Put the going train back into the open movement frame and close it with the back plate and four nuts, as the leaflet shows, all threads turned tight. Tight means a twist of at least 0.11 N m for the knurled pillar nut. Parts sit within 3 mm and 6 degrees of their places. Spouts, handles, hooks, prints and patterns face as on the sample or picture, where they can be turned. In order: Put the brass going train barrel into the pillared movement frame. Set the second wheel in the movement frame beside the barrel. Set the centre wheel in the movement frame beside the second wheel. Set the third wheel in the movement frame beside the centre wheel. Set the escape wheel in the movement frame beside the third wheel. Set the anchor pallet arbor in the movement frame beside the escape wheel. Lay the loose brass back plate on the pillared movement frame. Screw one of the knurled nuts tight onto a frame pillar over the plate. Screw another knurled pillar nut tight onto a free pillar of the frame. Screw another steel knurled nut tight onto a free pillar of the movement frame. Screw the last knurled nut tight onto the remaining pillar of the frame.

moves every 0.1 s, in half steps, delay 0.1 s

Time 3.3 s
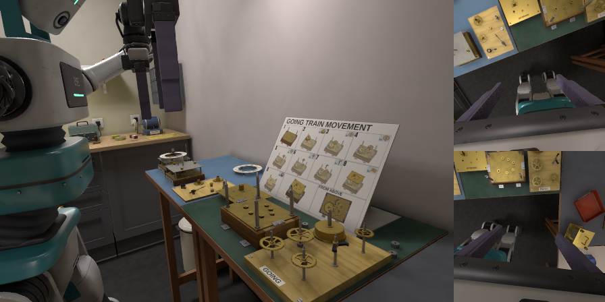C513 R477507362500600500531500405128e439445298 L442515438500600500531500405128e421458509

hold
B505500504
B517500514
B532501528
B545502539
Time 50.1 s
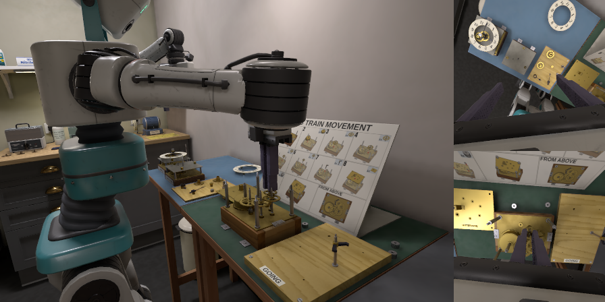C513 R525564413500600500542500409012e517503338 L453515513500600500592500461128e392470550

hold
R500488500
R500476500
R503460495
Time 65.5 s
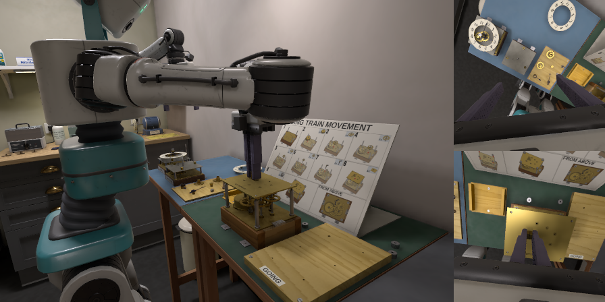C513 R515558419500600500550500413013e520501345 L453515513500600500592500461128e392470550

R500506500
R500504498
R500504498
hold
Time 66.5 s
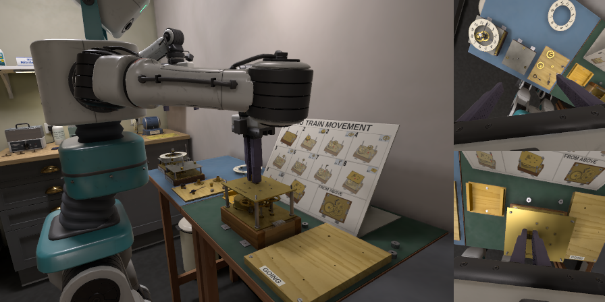C513 R516560419500600500550500413023e520502345 L453515513500600500592500461128e392470550

hold
hold
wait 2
R500488500
R500472500
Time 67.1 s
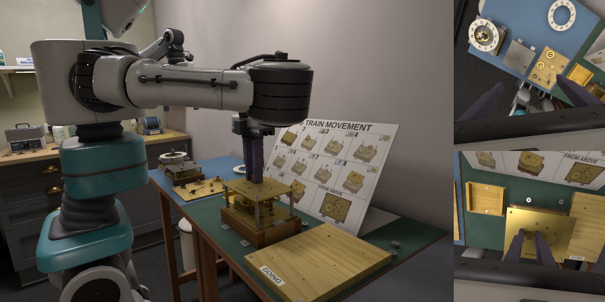C513 R515560419500600500550500413026e520502345 L453515513500600500592500461128e392470550

R502456500500492500500
R508448498500478502500
R517460495500452502500
R525482493500430500500
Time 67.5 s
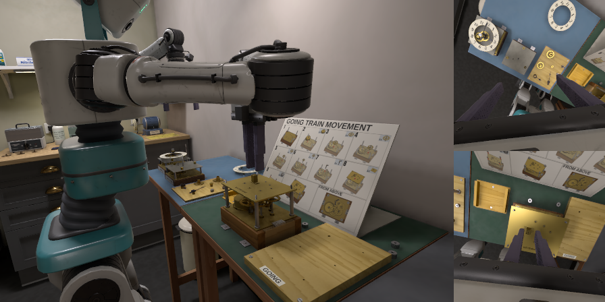C513 R517550419500600501561501420026e520499345 L453515513500600500592500461128e392470550

R531496490500418498500
R531498490500414498500e496496491
R531500492500414500500e498494492
R531502492500414500500e498496492
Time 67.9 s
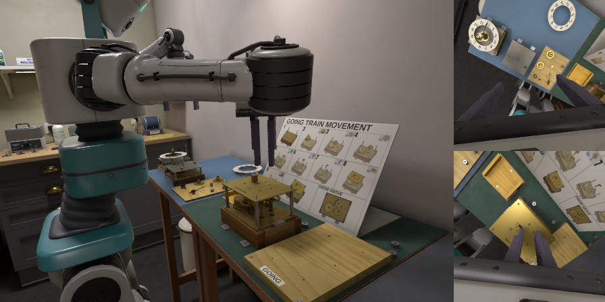C513 R523549417500600501596500471026e520498343 L453515513500600500592500461128e392470550

R531500490500414498500e497502496
R531498492500414498500e497498496
R531502490500414500500e499496494
R531502490500414500500e499496496
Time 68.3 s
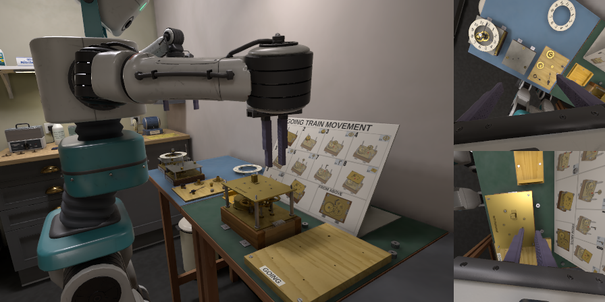C513 R530549415500600500593500536026e519498342 L453515513500600500592500461128e392469550

R531498492500414500500
R531498492502414498500
R531502490502414498500
R531504492500414500500
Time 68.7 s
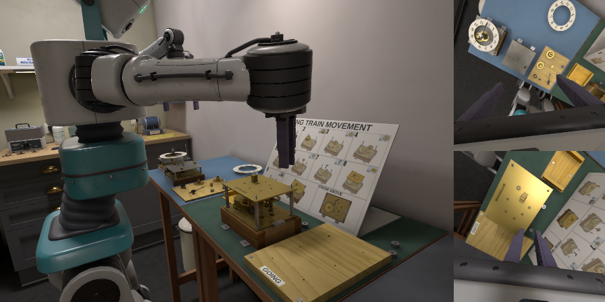C513 R537549412500600500552500585026e519497341 L453515513500600500592500461128e392470550

R531510492500414500500
R531520492500414498500
R529542490500420498500
R525564493500430500500e497512495
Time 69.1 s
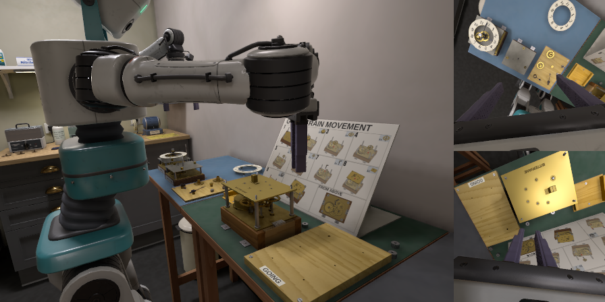C513 R544553410500600500489500599026e519498341 L453515513500600500592500461128e392470550

R515584495502454500500
R505596497502480498500
R500594498
R500582502
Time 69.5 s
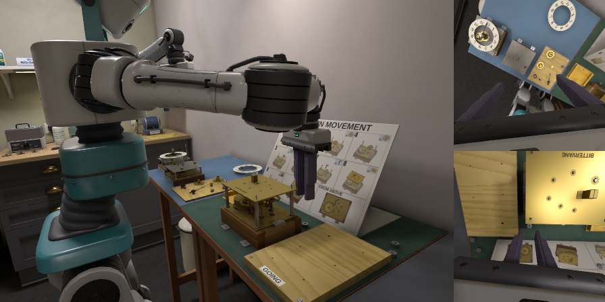C513 R546572409500600500462500592026e518503340 L453515513500600500592500461128e392470550

R500560502
R500536500
R500514500
R500504500
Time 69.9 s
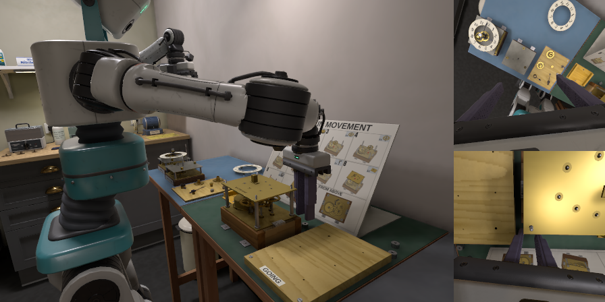C513 R547584409500600500462500592026e517509341 L453515513500600500592500461128e392470550

hold
hold
R500504500
R500512500
R500522500
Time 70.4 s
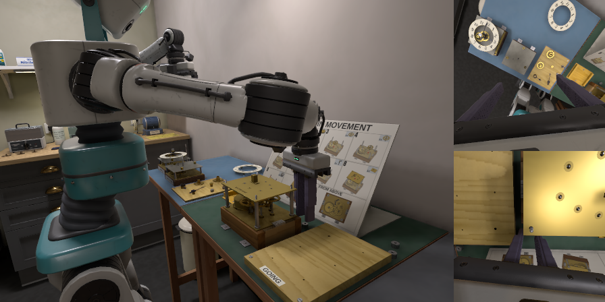C513 R547584409500600500462500592026e517509341 L453515513500600500592500461128e392470550

R500528500
R498524500
R500514500
R500506500
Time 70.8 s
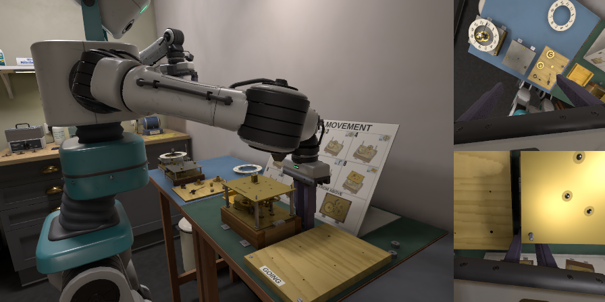C513 R546589410500600500462500592026e517511341 L453515513500600500592500461128e392470550

hold
hold
R500500500500500500474
hold
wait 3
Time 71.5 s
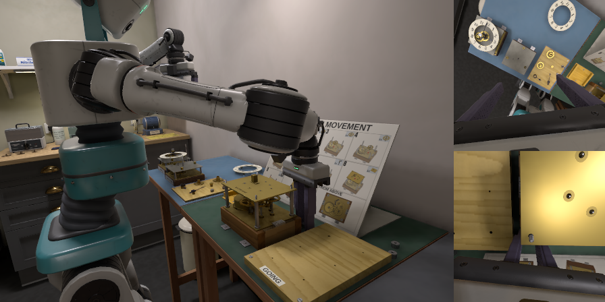C513 R547590410500600500462500592026e517511341 L453515513500600500592500461128e392470550

hold
hold
hold
R500488500
R500472500
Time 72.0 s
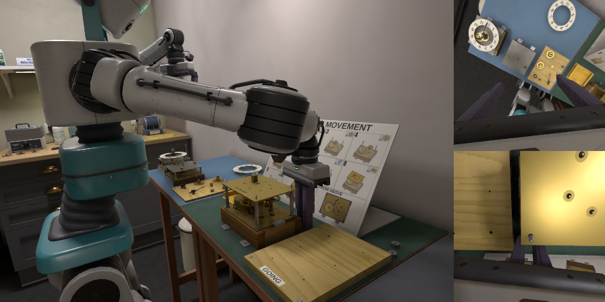C513 R546590409500600500462500592014e517511341 L453515513500600500592500461128e392470550

R500450500
R502430500
R500414500
R498404500498498502500e506462499
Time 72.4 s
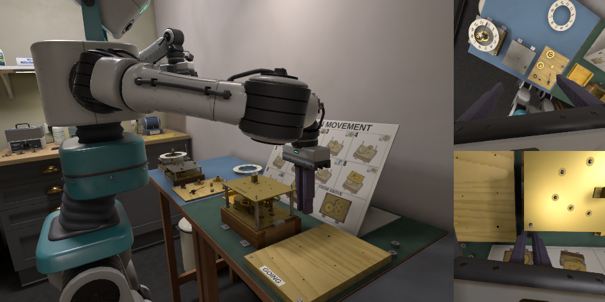C513 R547577409501600501462500592014e517508340 L453515513500600500592500461128e392470550

R495400497498488502500e506458501
R488404492500476500500
R477420486500456500500
R470440481498438502500
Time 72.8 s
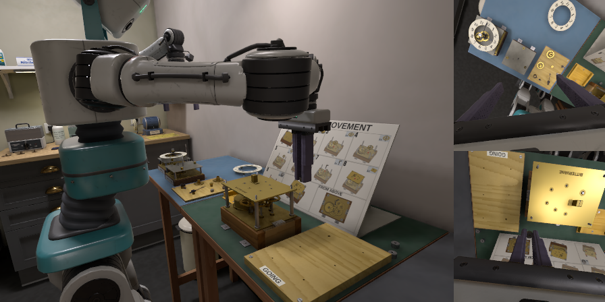C513 R545556408501600501449500586014e518499339 L453515513500600500592500461128e392470550

R466470480498432502500
R468496482500436500500
R479514488500458500500
R491520496500480502500
